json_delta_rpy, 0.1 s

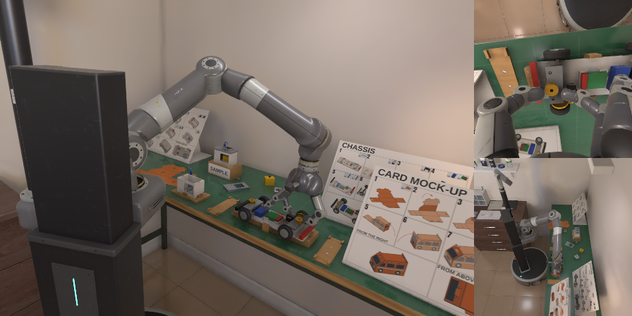R 210 -527 64, 0 1 -100, 56 83 1, 28, tips 0 -27 158, 30 114 166, 0 24 161, -30 120 161. Base. Camera -641 -450 539, 93 15 -33, 19 -98 7

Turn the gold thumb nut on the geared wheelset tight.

{"arm": {"position": {"x": 0.0, "y": 0.0, "z": 5.7}}}
